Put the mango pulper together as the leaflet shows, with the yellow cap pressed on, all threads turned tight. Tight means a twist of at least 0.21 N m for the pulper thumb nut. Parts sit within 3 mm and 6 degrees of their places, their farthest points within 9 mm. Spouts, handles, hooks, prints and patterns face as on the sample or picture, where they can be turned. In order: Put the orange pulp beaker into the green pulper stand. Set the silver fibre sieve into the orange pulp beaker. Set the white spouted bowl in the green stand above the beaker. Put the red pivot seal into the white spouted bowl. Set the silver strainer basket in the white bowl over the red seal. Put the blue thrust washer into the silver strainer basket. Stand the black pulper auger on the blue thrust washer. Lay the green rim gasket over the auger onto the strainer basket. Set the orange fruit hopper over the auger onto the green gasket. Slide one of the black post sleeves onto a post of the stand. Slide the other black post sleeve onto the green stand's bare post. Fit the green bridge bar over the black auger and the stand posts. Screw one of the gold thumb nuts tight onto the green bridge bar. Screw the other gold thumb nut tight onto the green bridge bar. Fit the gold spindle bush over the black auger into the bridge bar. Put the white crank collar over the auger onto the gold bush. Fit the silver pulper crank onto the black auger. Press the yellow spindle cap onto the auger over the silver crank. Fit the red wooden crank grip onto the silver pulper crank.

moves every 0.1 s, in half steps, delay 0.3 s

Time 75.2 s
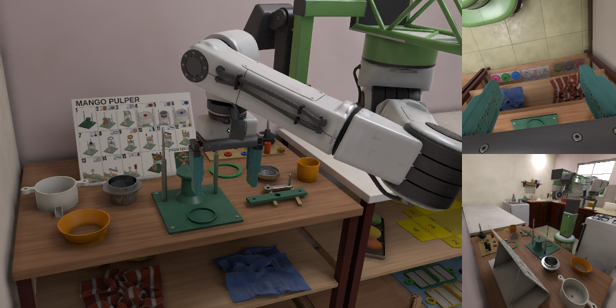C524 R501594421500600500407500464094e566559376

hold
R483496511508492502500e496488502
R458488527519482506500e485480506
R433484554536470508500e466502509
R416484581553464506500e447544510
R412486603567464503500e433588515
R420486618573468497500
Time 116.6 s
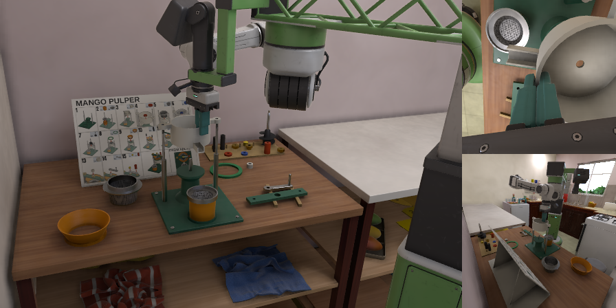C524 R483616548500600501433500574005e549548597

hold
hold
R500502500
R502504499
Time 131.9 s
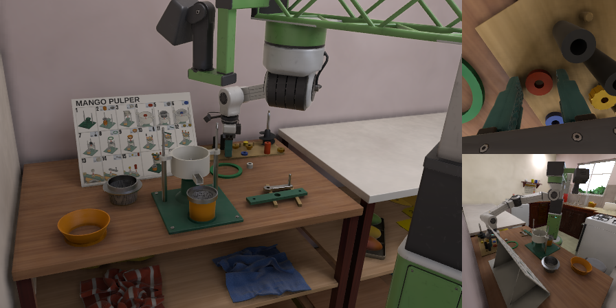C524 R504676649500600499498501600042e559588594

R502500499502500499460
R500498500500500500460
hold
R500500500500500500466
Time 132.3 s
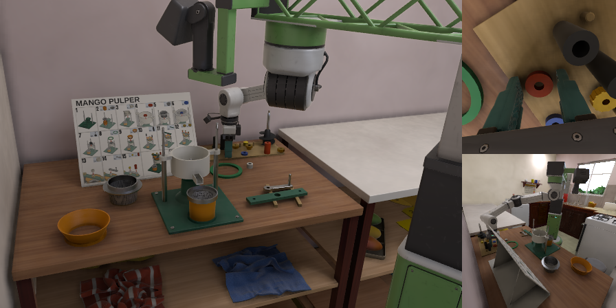C524 R504676649500600500498500600042e559588594

hold
hold
hold
hold
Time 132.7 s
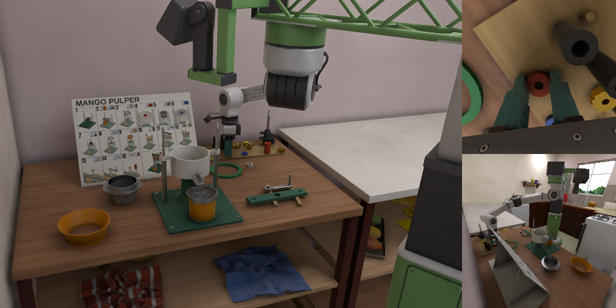C524 R504676649500600500498500600027e559588594

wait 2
R500476500
R500450500
R498418496
R496404488
R489400467
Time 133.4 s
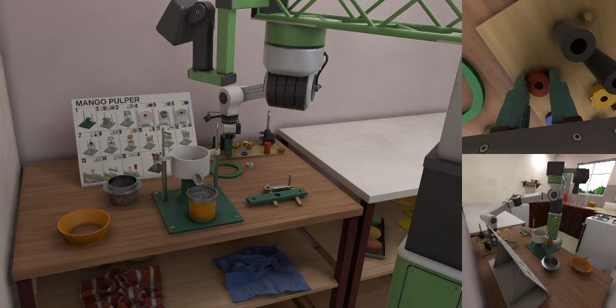C524 R504673649500600500498500600026e559588594

R482410446
R475430423
R469448408498500501500
R465460401e521474493
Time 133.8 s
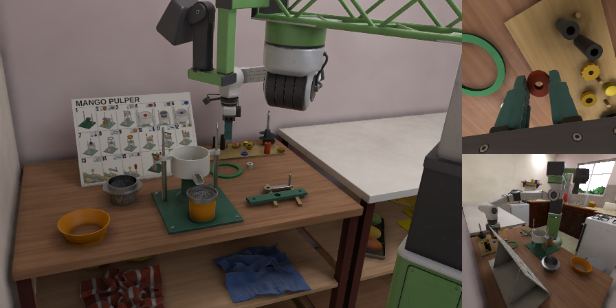C524 R503654644500600501498500600026e565576595

R466466398e512482498
R465470396
R465472396
R465474396
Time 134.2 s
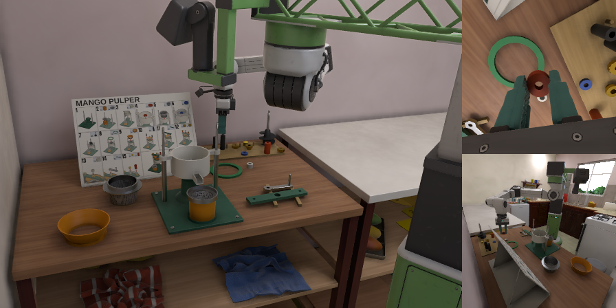C524 R496643625500600500498500600026e570567594

R465474396
R465474396
R465476396
R465474396
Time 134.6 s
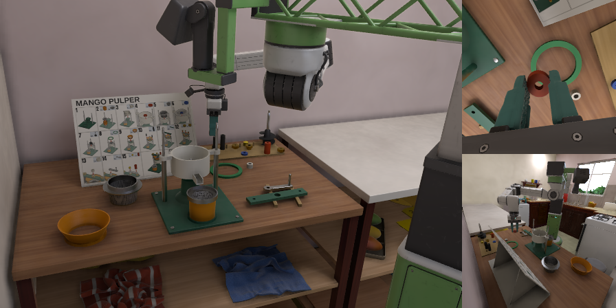C524 R489637604500600500498500600026e570563594

R465474396
R465478396
R464484399
R469510412
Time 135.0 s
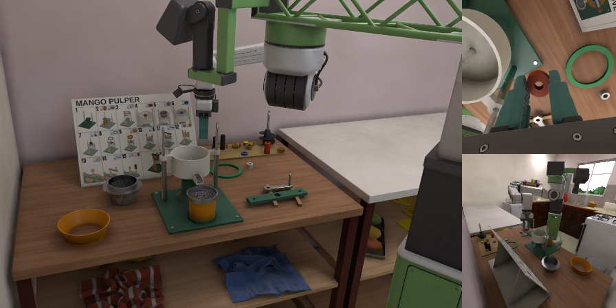C524 R482632582500600500498500600026e563559596

R478540433
R488554461
R496548484
R498528496
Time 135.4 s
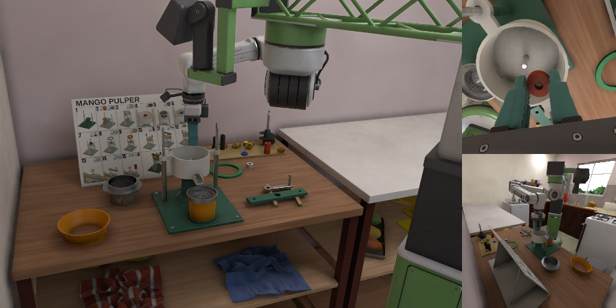C524 R475632563500600500498500600026e549557598

hold
hold
hold
hold
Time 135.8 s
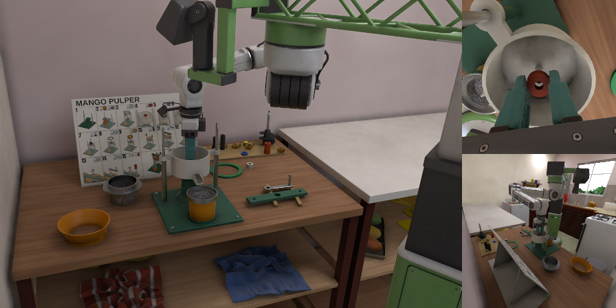C524 R474640559500600500498500600026e544563599

R503504501
R503508501
R501510502
R500510500
R500508500
hold
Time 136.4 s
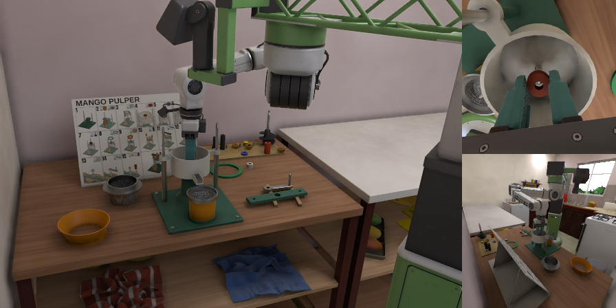C524 R474641559500600500498500600026e544564599

hold
R498504501
R496498502
R498498501502500499500
R501500502
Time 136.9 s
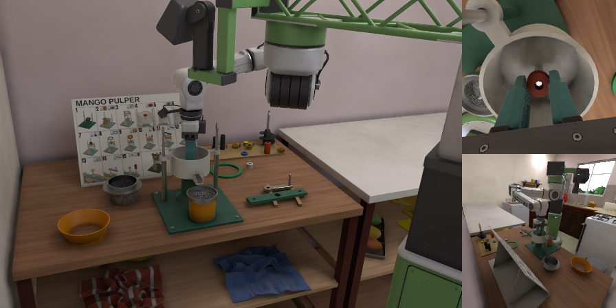C524 R474642559500600499498501600026e544564599

hold
hold
hold
R500522500
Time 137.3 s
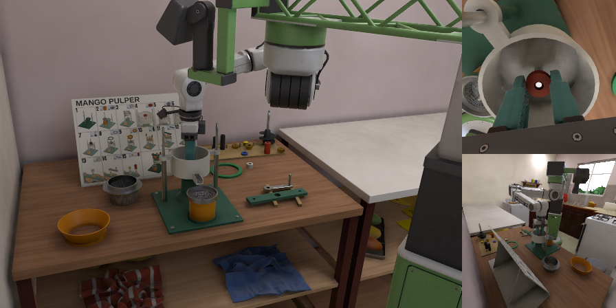C524 R474642559501600500498500600029e543564599

R502542499
R500542500e501534502
R500528500500500500511
R500514500
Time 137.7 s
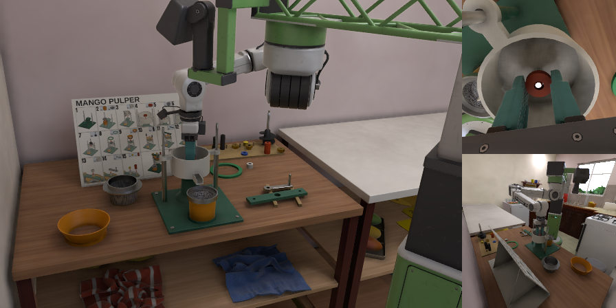C524 R474644559500600500498500600030e543565599

hold
hold
hold
hold
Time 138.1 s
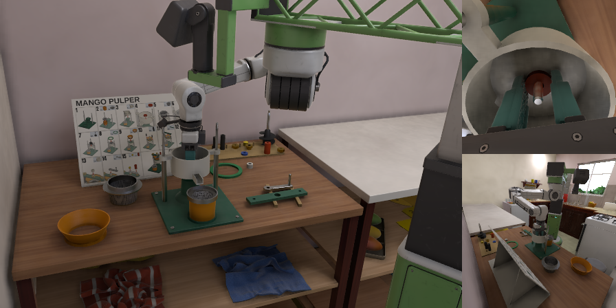C524 R474650559501600500498500600030e543570599

hold
hold
R500476500
R500450500
R500422500
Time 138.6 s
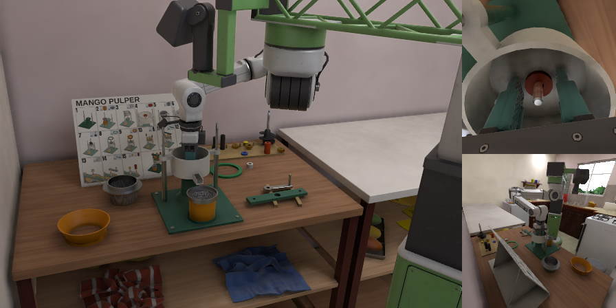C524 R474651559501600500498500600041e543570599

R493408504500500500496
R464422517
R432452530500500500491
R408486531
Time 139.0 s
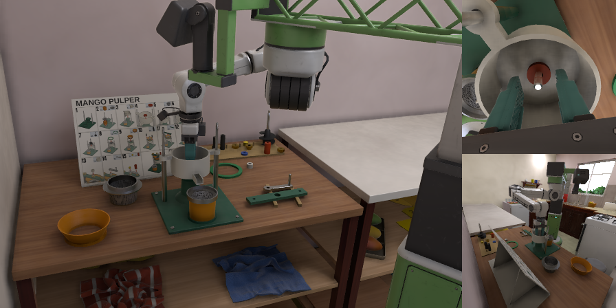C524 R474641559501600500498500600041e544564599

R398506530500500500495
R392516519
R389516509501500502495
R390520502
